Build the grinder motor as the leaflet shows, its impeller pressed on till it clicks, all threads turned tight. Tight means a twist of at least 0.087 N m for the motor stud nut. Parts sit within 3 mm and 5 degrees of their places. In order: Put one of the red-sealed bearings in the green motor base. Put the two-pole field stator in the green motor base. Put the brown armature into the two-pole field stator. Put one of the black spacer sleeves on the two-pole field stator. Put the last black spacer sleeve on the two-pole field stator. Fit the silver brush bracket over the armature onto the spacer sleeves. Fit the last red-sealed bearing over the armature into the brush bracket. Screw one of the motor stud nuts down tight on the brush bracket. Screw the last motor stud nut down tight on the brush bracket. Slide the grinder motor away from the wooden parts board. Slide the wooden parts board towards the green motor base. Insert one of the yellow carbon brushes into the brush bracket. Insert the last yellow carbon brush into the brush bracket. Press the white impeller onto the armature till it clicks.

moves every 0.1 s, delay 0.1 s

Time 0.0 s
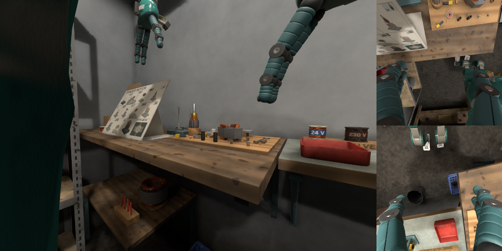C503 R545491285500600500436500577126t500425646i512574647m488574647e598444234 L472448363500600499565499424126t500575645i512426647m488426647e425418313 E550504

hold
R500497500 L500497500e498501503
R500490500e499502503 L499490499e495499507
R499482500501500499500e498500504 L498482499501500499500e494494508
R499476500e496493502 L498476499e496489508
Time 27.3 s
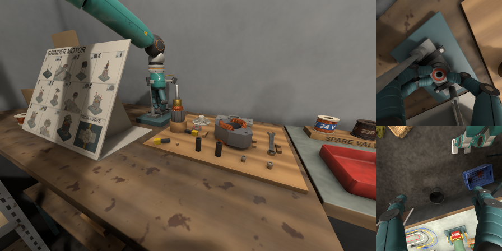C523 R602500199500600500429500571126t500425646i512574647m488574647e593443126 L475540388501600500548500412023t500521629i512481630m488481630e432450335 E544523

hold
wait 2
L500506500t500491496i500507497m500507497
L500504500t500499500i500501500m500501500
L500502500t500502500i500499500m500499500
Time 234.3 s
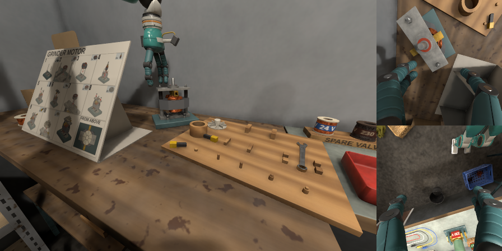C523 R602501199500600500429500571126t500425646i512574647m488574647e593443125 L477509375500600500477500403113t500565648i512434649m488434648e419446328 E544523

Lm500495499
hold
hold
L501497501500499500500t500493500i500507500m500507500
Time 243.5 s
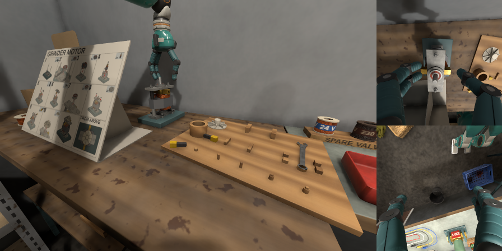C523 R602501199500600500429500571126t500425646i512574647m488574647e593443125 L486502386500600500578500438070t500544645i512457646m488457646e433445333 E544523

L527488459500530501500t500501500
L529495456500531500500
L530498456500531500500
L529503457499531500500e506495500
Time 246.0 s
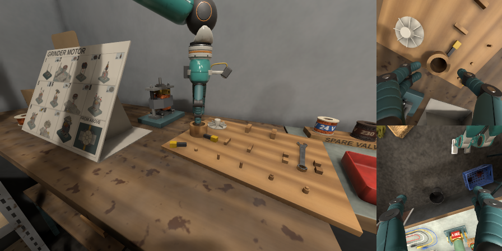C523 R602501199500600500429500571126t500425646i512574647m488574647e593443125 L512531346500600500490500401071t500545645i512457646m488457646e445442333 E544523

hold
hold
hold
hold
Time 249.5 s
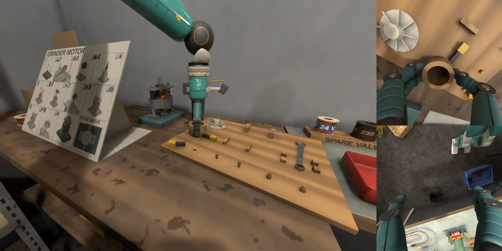C523 R602501199500600500429500571126t500425646i512574647m488574647e593443125 L511542347501600500490500401046t500532645i512468646m488468646e447444334 E544523

L491499503500498500500
L490499503500497500500
L490499503499496500500
L489499503499495500500
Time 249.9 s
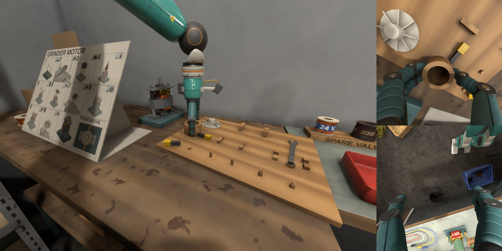C523 R602501199500600500429500571126t500425646i512574647m488574647e593443125 L507542348501600500492501400046t500532645i512468646m488468646e443444334 E544523

L489499503500495501500
L489499503500495501500
L490499503500495500500
L490499503500495500500
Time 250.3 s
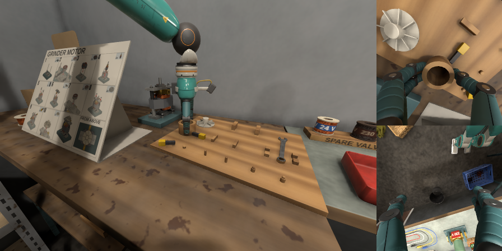C523 R602501199500600500429500571126t500425646i512574647m488574647e593443125 L502542349500600500499500400046t500532645i512468646m488468646e439444334 E544523

L491499502499496500500
L492499502499496500500
L494499501500496500500
L495499501
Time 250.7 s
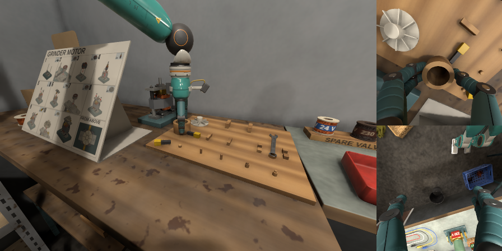C523 R602501199500600500429500571126t500425646i512574647m488574647e593443125 L498542350500600500505500400046t500532645i512468646m488468646e436444333 E544523

L496499501500498500500
L497499501
hold
L500499500499499500500
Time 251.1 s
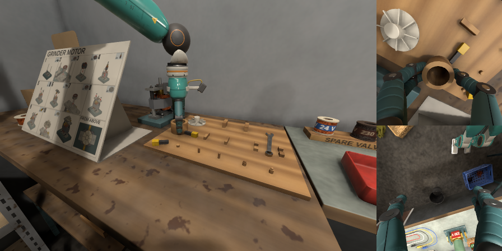C523 R602501199500600500429500571126t500425646i512574647m488574647e593443125 L497542351500600501506501400046t500532645i512468646m488468646e435444333 E544523

L500499500
hold
hold
hold
hold
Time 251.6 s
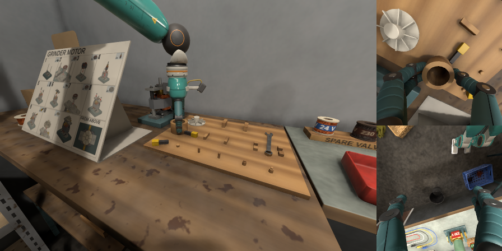C523 R602501199500600500429500571126t500425646i512574647m488574647e593443125 L497542351500600500506500400046t500532645i512468646m488468646e435444333 E544523

hold
L500498500
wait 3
Lt500480494i500517496m500516496
Lt500501500i500501500m500501500
Lt500501500i500499500m500499500
Lt500502500i500497500m500497500
Lt500502500i500496500m500496500
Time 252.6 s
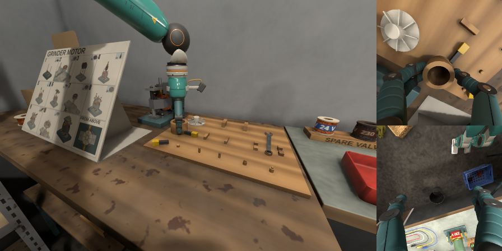C523 R602501199500600500429500571126t500425646i512574647m488574647e593443125 L497541351500600500507500400051t500535645i512466647m488466646e435444333 E544523

Lt500506500i500493500m500493500
Lt500506500
Li500496500m500496500
Li500499500
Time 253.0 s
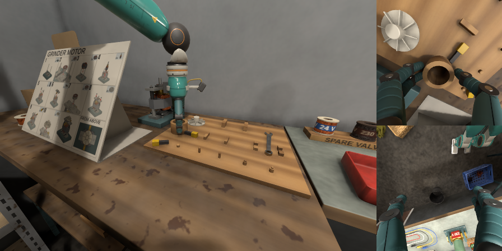C523 R602501199500600500429500571126t500425646i512574647m488574647e593443125 L497541351500600500507500400062t500540645i512461647m488461647e435444333 E544523

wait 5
L500501500
hold
hold
hold
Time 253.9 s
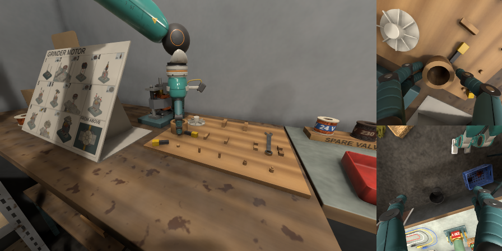C523 R602501199500600500429500571126t500425646i512574647m488574647e593443125 L497542351500600500507500400064t500541645i512460647m488460646e435444333 E544523

L500486500
L502473498500502500500t500496500i500504500m500504500
L509469493500513500500t500488500i500512500m500512500e497487495
L516474487500526500500t500488500i500512500m500512500e506488497
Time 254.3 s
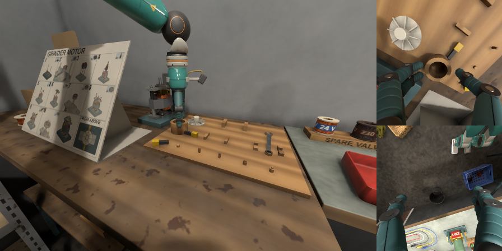C523 R602501199500600500429500571126t500425646i512574647m488574647e593443125 L500531349500600500493500400051t500534645i512466647m488466647e433441331 E544523

L522486483500534500500t500488500i500512500m500512500
L523501482500535501500t500489500i500511500m500512500
L516513487500525501500t500491498i500507498m500507498
L509515494500514500500t500498500i500503500m500502500
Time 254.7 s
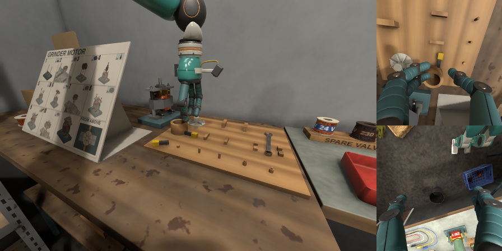C523 R602502199500600500429500571126t500425646i512574647m488574647e593443125 L507532342499600500454500411028t500523645i512477646m488478646e440440332 E544523

L503510498t500494499i500505499m500505499
L501504499500501499500t500483494i500513496m500513496
L500501500t500498500i500502500m500501500
Lt500490497i500509498m500508498
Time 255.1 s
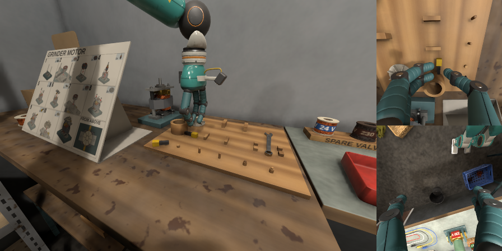C523 R602501199500600500429500571126t500425646i512574647m488574647e593443125 L508534342500600500449500414009t500512642i512486644m488486644e442442333 E544523

Lt500509504i500494503m500494503
Li500495502m500496502
hold
hold
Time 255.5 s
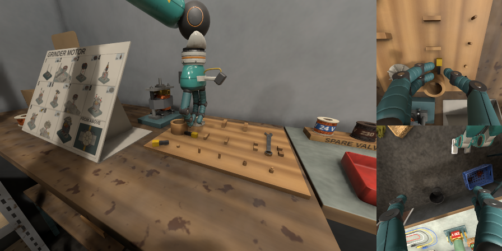C523 R602501199500600500429500571126t500425646i512574647m488574647e593443125 L508534342500600500449500414022t500520645i512481647m488481646e441442333 E544523

hold
L500502500
L500504500
L500505500500499500500
L501505500
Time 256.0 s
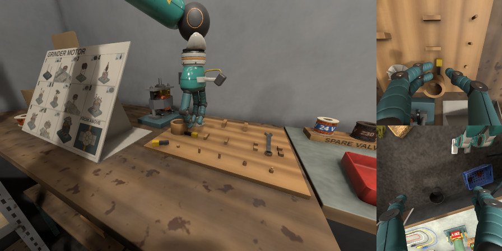C523 R602501199500600500429500571126t500425646i512574647m488574647e593443125 L508536342500600500450500413023t500521646i512480647m488480647e442442333 E544523

L501506500
L501506500
L500505500
L500505500
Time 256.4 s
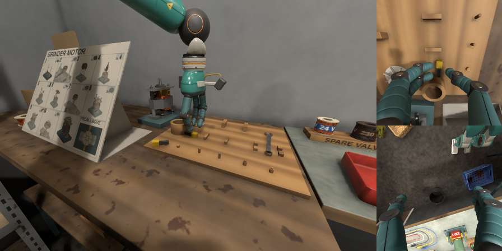C523 R602501199500600500429500571126t500425646i512574647m488574647e593443125 L508538342500600500450500413023t500521646i512480647m488480647e443443334 E544523

L500506499
L500506500
L500505500
L500505500
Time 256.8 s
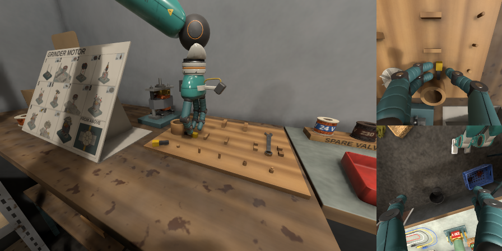C523 R602501199500600500429500571126t500425646i512574647m488574647e593443125 L508541342500600500450500413023t500521646i512480647m488480647e444444334 E544523

L500505500e504499500
L500505500
L500505500
L500506500
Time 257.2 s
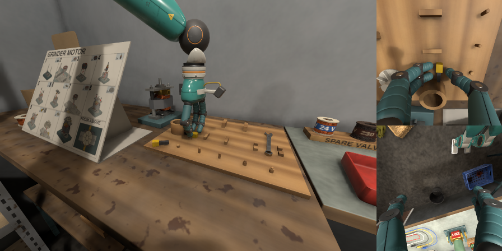C523 R602501199500600500429500571126t500425646i512574647m488574647e593443125 L508543342500600500450500413023t500521646i512480647m488480647e445445334 E544523

L500506500
L500505500
L500500500
hold
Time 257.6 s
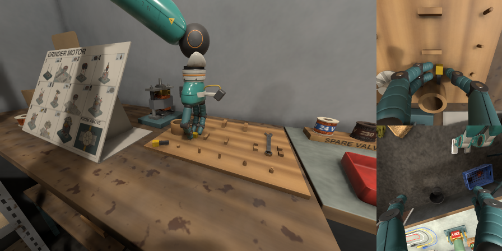C523 R602501199500600500429500571126t500425646i512574647m488574647e593443126 L508544342500600500450500413023t500520645i512480647m488480647e445445335 E544523

Lt500501500
hold
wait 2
L499500500
L499500501t500496500i500504500m500504500
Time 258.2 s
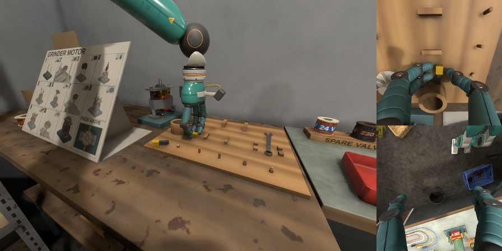C523 R602501199500600500429500571126t500425646i512574647m488574647e593443125 L508544342500600500450500413024t500521645i512480647m488480647e445445334 E544523

Lt500495500i500505500m500505500
Li500505500m500505500
Lt500495500i500505500m500505500
Lt500495500i500505500m500505500
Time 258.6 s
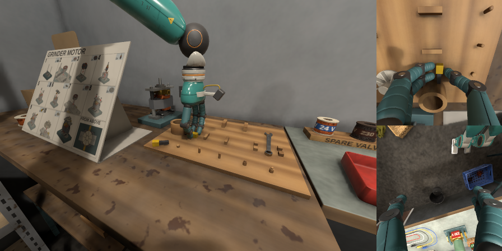C523 R602501199500600500429500571126t500425646i512574647m488574647e593443125 L508544342500600500450500413014t500516645i512485647m488485647e445445334 E544523

Lt500495500i500505500m500505500
Lt500499500i500501500m500505500
L500500500t500497499i500503499m500502499
Lt500493497i500506498m500504498
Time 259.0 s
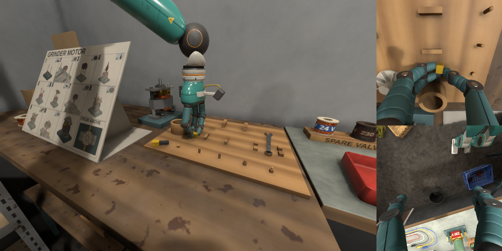C523 R602501199500600500429500571126t500425646i512574647m488574647e593443125 L508544342500600500450500413010t500515646i512487647m488488647e445445334 E544523

Lt500489495i500509496m500507496
Lt500489495i500509496
Lt500489495i500510496m500508497
hold
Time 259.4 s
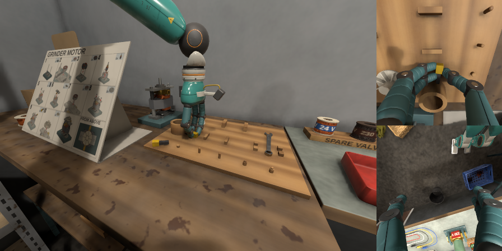C523 R602501199500600500429500571126t500425646i512574647m488574647e593443125 L508544342500600500450500413008t500513645i512488647m488489646e445445334 E544523

hold
L500489500
L499476500
L499465503500499500500
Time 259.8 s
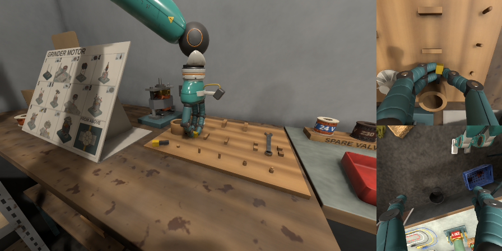C523 R602501199500600500429500571126t500425646i512574647m488574647e593443125 L508540342500600500450500413008t500513645i512488647m488489646e443443333 E544523

L497460506
L494459514
L490461523500499500500e488487493
L486471533e489493495
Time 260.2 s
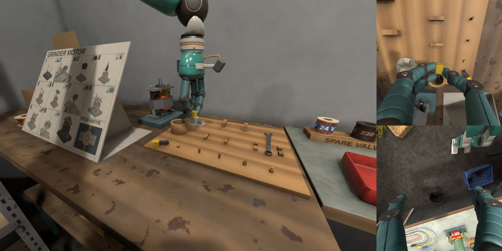C523 R602501199500600500429500571126t500425646i512574647m488574647e593443125 L505521348501600500452500412008t500513645i512488647m488489646e436438331 E544523

L484482539500498500500
L483494541
L484499540501498500500
L486501535
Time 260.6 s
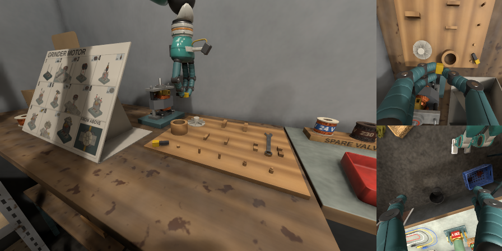C523 R602502199500600500429500571126t500425646i512574647m488574647e593443125 L498517366501600500454500411008t500513645i512488647m488489646e434440331 E544523

L488502529501499500500
L491504522
L494505515501499500500
L497504508
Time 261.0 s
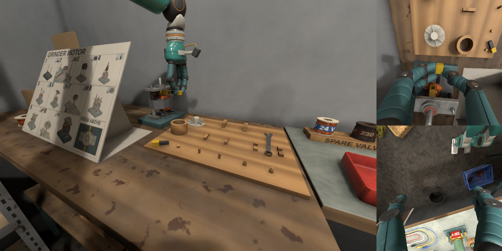C523 R602502199500600500429500571126t500425646i512574647m488574647e593443125 L494518376501600501455501411008t500513645i512488647m488489646e435442332 E544523

hold
L500500500
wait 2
L499500500
L498500502
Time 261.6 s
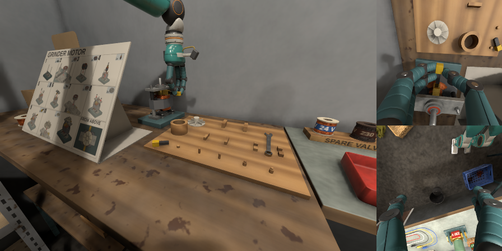C523 R602502199500600500429500571126t500425646i512574647m488574647e593443125 L494519377501600501455502410008t500513645i512488647m488489646e435442332 E544523

L496500503501500500500
L495500502
L495500502
L496500503
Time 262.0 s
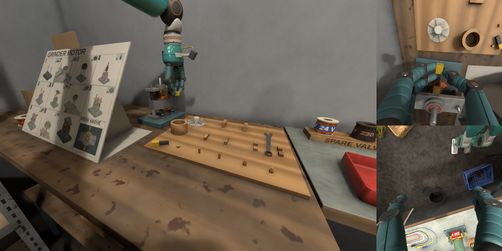C523 R602502199500600500429500571126t500425646i512574647m488574647e593443125 L492519378501600502455502410008t500513645i512488647m488489646e434442332 E544523

L496500503
L495500503
L496500502
hold
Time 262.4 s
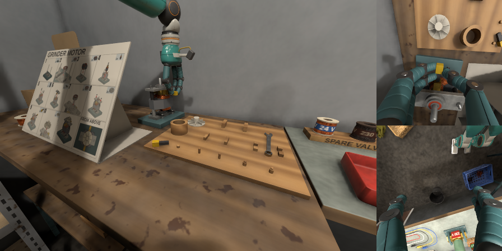C523 R602502199500600500429500571126t500425646i512574647m488574647e593443125 L490519379501600502455502410008t500513645i512488647m488489646e433443332 E544523

hold
L500500500
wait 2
Lt500495498i500505498m500504498
Lt500501500i500501500m500501500
Lt500501500i500498500m500498500
Lt500502500i500497500m500497500
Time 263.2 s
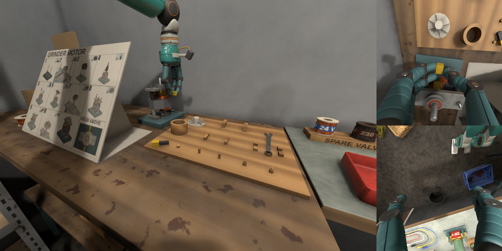C523 R602502199500600500429500571126t500425646i512574647m488574647e593443125 L490519379501600502455502410010t500515645i512487647m488488647e433443332 E544523

Lt500503500i500496500m500496500
Lt500505500i500495500m500494500
Lt500504500
hold
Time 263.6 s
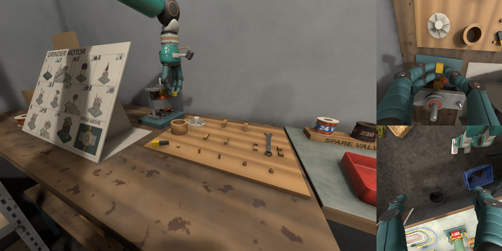C523 R602502199500600500429500571126t500425646i512574647m488574647e593443125 L490519379501600502455502410018t500518645i512483647m488483647e433443332 E544523

hold
hold
L500500501
L501500503e504497500
L506500501
